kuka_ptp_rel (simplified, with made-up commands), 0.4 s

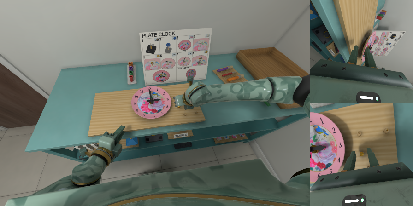R joints 74 48 -101 117 57 -78 -79, 465 -195 63, 46 3 -89, 8 -100 1, 34. L joints 3 47 -61 133 -22 -58 -8, 341 110 79, 82 -37 -44, 40 -19 90, 20. Torso joints 356. Base. Head -8 56. Camera 130 -10 580, 56 -8 -83, -14 -99 0

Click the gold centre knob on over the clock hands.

R: PTP_REL {A1 -0.53, A2 -0.38, A3 -0.14, A4 -0.63, A5 -0.71, A6 0.44, A7 0.04}
